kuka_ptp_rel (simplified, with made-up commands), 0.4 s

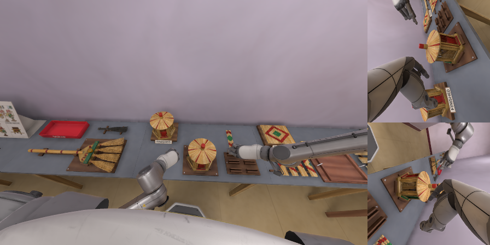R joints 79 70 -128 129 127 22 -113, 480 -234 234, 65 14 -74, -22 98 0, 42, tips 12 11 134, 16 91 135, 7 47 80, -11 43 71. L joints -13 26 -52 130 -31 -62 -10, 399 135 216, 55 39 -74, -58 81 0, 42, tips 12 -11 134, 16 -91 136, 7 -47 80, -11 -43 71. Torso joints 944. Base. Camera 127 7 857, 63 9 -77, 14 -99 0

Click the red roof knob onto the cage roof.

R: PTP_REL {A1 -0.08, A2 0.33, A3 -0.16, A4 0.22, A5 -0.55, A6 0.08, A7 0.20}
R: GRIP(41.8)
L: PTP_REL {A1 -0.07, A2 -0.16, A3 -0.19, A4 0.10, A5 -0.30, A6 -0.19, A7 -0.08}
L: GRIP(42.2)
